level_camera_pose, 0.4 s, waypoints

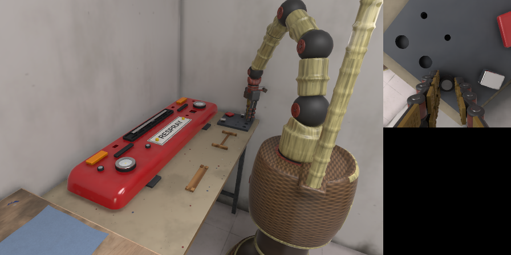R 370 629 1389, 1 100 0, -33 0 94, 21. Base. Camera 1471, 2 46 89, 100 -3 0
R593657597501600500467500594021 B500500500

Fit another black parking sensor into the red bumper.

R582647594500600500457500591000
